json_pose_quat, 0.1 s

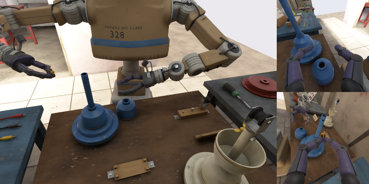R 419 -276 983, 30 89 -33, 93 -20 31, 0, tips 0 -6 146, 0 7 146. L 337 -36 872, -1 -95 -31, -100 2 -4, 67, tips 0 42 146, 0 -41 146. Base. Camera 889 9 1263, -79 3 -61, 4 100 1
{"right": {"position": [0.419, -0.276, 0.983], "rotation": [0.254, -0.574, -0.578, -0.521], "gripper": 0.000, "thumb": [0.000, -0.006, 0.146], "index": [0.000, 0.007, 0.146]}, "left": {"position": [0.337, -0.036, 0.872], "rotation": [0.409, 0.559, -0.584, 0.423], "gripper": 0.067, "thumb": [0.000, 0.042, 0.146], "index": [0.000, -0.041, 0.146]}, "base": [0.000, 0.000, 0.000]}

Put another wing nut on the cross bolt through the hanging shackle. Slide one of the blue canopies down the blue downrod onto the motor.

{"right": {"rotation": [0.254, -0.575, -0.578, -0.520], "thumb": [0.000, 0.004, 0.141], "index": [0.000, -0.009, 0.138]}, "left": {"position": [0.330, -0.004, 0.840], "rotation": [0.429, 0.563, -0.498, 0.500], "index": [0.000, -0.042, 0.146]}}
